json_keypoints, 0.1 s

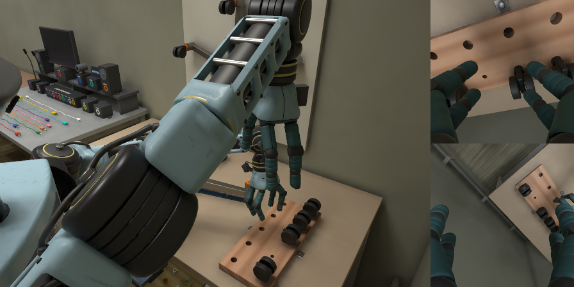R 474 35 459, 0 0 -100, 0 100 0, 112, tips 19 -66 131, 19 66 131, -19 66 131, -19 -66 131. L 589 287 127, 8 -17 -98, 92 39 0, 52, tips 19 34 131, 19 -34 131, -19 -34 131, -19 34 131. Base. Camera 304 -368 715, 18 87 -46, 98 -20 -1
{"right": {"points": [474.6, 35.5, 579.0, 474.4, -30.7, 459.2, 474.4, 101.0, 458.8], "thumb": [18.6, -65.8, 131.2], "index": [18.6, 65.7, 131.2], "middle": [-18.6, 65.7, 131.2], "ring": [-18.6, -65.7, 131.2]}, "left": {"points": [579.4, 307.5, 244.4, 621.7, 300.7, 126.7, 555.4, 272.9, 126.4], "thumb": [18.6, 33.9, 131.0], "index": [18.6, -34.2, 131.0], "middle": [-18.6, -33.9, 131.0], "ring": [-18.6, 34.2, 130.7]}, "base": [0.0, 0.0, 0.000]}

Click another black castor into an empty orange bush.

{"right": {"points": [474.7, 35.2, 578.8, 474.5, -30.8, 458.9, 474.4, 100.9, 458.7]}, "left": {"points": [616.6, 278.0, 235.1, 661.9, 276.3, 118.3, 602.0, 236.0, 118.0], "thumb": [18.6, 34.5, 130.8], "index": [18.6, -34.6, 131.1], "middle": [-18.6, -34.1, 131.1], "ring": [-18.6, 34.5, 130.7]}, "base": [0.1, 0.2, 0.000]}
